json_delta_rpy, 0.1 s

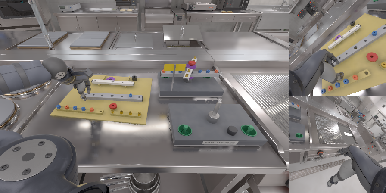R 458 -328 350, 0 0 -100, 100 0 0, 96, tips 15 -12 123, 21 106 124, 4 106 125, -13 107 122, -28 104 102. L 323 608 81, 0 0 -100, -79 -62 0, 19, tips 15 -23 124, 15 -71 125, 6 -43 74, -10 -40 66, -21 -39 59. Base. Head 41 39. Camera 114 57 501, 58 51 -64, 66 -75 0

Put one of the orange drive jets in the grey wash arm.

{"left": {"position": {"x": -18.4, "y": 11.8, "z": -1.8}, "rotation": {"roll": 0.4, "pitch": 0.2, "yaw": 0.6}}}
